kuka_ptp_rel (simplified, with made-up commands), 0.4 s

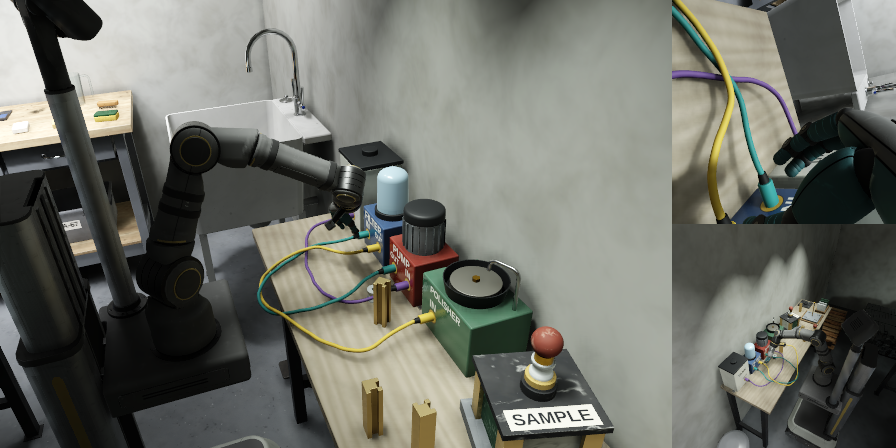R joints -35 17 -39 105 -121 -66 39, 479 117 117, 37 8 -93, -21 98 -1, 45, tips 13 10 104, 18 68 105, 4 68 105. Torso joints 451. Base. Camera 126 -923 766, 25 83 -50, 95 -32 -5

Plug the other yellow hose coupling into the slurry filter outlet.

PTP_REL {A1 -3.25, A2 -21.91, A3 4.93, A4 12.20, A5 -16.47, A6 13.80, A7 19.94}
